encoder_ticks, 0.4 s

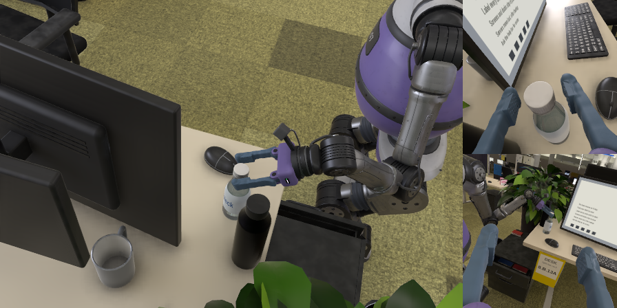R joints 48 18 -18 90 -63 88 -47, 479 -68 333, -28 96 -7, 96 28 -4, 100. L joints -7 23 55 119 -128 73 -21, 402 600 164, 88 16 -44, 18 -98 0, 54. Torso joints 153. Camera 323 1193 954, 11 -62 -78, -96 -28 8
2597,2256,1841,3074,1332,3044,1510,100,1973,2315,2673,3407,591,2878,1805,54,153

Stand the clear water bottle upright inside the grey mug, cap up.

2597,2256,1841,3074,1332,3044,1510,100,1972,2315,2674,3407,592,2879,1805,26,153
